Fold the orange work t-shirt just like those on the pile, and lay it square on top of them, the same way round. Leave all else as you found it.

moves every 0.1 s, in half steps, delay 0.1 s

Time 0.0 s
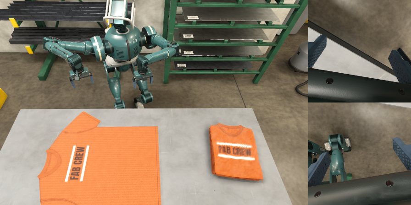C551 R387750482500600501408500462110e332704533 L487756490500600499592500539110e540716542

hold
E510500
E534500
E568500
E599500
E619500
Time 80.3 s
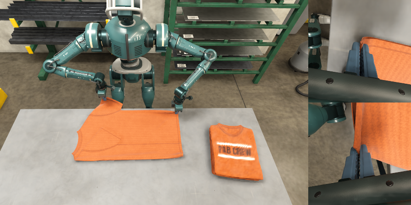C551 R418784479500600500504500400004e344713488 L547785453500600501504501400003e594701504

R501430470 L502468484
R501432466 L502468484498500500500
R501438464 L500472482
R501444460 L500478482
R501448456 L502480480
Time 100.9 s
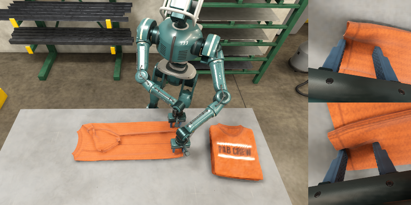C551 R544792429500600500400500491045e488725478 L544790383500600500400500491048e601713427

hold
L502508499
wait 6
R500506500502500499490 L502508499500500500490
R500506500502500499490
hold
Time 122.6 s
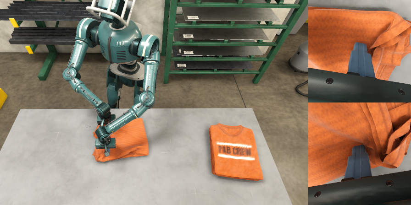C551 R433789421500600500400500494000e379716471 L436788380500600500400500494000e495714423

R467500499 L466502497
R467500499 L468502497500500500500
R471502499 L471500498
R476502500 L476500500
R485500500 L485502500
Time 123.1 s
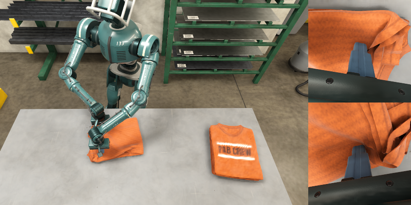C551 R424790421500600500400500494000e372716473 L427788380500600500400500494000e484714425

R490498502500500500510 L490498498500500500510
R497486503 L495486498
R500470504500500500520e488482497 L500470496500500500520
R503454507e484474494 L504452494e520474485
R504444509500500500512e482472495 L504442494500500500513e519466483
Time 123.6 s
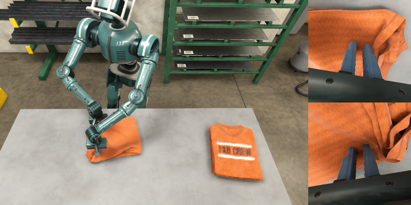C551 R422786421500600500400500494018e369714474 L424785379500600500400500494017e482712425

R506448508500500500500 L505448496
R504460505 L503462497
R502480504 L501480497
hold
hold
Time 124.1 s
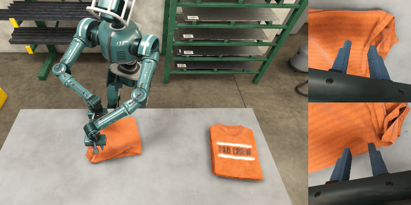C551 R422775423500600499400500494030e366709473 L425773378500600500400500494030e486706422

hold
R502500499500486500506 L510500502500498500505
R502500499500474500513 L519498505500498500510
R501496497500468500500 L536498506500498500500
R500496496500466500511 L548496510500496500505
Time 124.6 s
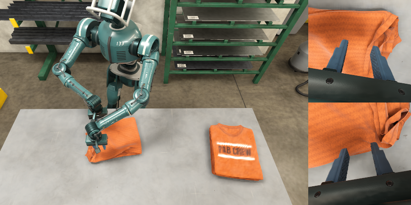C551 R423775423500600500402500482043e366709473 L428773379500600500400500493040e488706421

R502494495501466502500 L560496513
R504494494501468502507 L567494514500496500505
R503494492500468500500 L574494515
R502494490500468500506 L574494515500498500505
R502494490500468500500 L569496518502498499500
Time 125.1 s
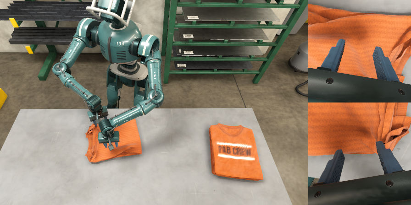C551 R423774421500600500411500455057e367707472 L443772382500600499400500490050e508706420

R502494490500468500507 L565496519503496501505
R502496490500468500500e506486493 L555496520
R502498490500468500503 L545498517500496500500
R503498488500466500500 L533502520
R502500484500464500503 L526502524502496499500
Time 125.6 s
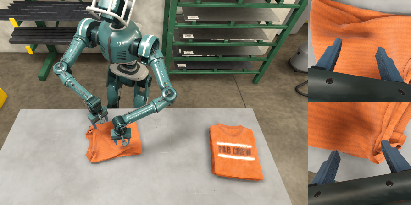C551 R424772418500600500430500428073e369705470 L460771387500600500401499487060e525706424

R502500480498462501500 L522504530502496499500e528492509
R503502477498462501500 L520506535500496500500
R504502474501464502500 L517508538500496500500
R503504472501464502505 L517512538
R504504470500462500500 L513512536500496500500
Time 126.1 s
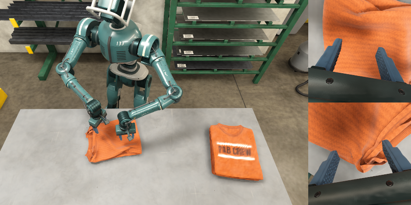C551 R425773413500600501459500409080e374704468 L466772396500600500401500483060e533705427

R502504471498462501503 L509512531
R503504472498464501500 L508512523502496499500
R503506472500464500503 L505514515502496499500
R504506474500462500500 L503516507
R503506477498462501503 L501518502
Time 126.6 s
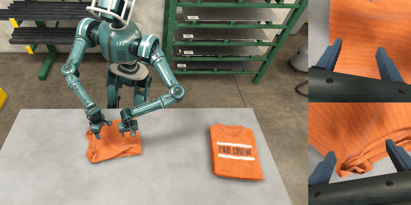C551 R425774405500600501492501400087e382704466 L468776402500600500402500480060e537706429

R503508481498462501500 L500522500
R502512484500466500500 L500524500
R501520488500478500500 L500524500
R503528492 L500522500
R502534495 L500518500
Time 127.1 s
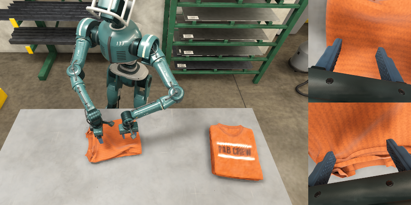C551 R426778401500600501520501402090e390705465 L468782402500600500402500480060e536708429

R500530496 L500512500
R498518496
hold
R500500500
hold
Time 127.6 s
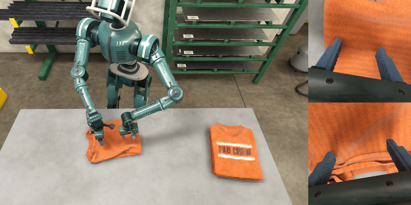C551 R426783401500600501520501402090e395708466 L468784403500600500402500480060e536709429

hold
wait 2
L500506500
L500514500
L500518500
L500516500
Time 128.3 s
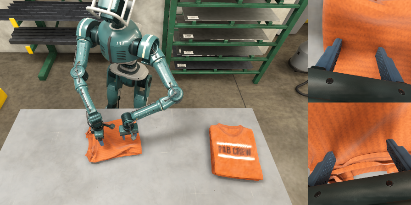C551 R426783401500600500520500402090e395708466 L468786402500600500402500480060e536710430

L500512500
L500510500
L500510500
L500510500
L500508500
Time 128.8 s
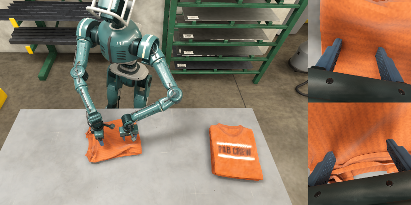C551 R426783401500600500520500402090e395708466 L468789402500600500402500480060e535711430

L500508500
L501508502
L501508502
hold
hold
L501508502
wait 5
R499506498
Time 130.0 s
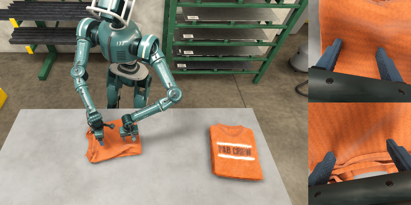C551 R426783401500600500520500402090e395708466 L468790402499600500402499480060e535712430

R498512501
R497516503
R495520504
R497518503
R498514501498500501500
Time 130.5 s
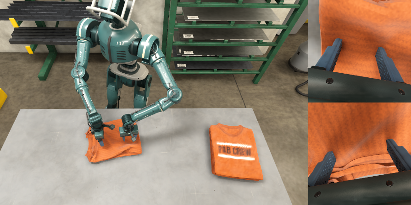C551 R426787402500600500520500402090e395709466 L468790402499600500402499480060e535712430

R497508499
hold
R500500500
hold
hold
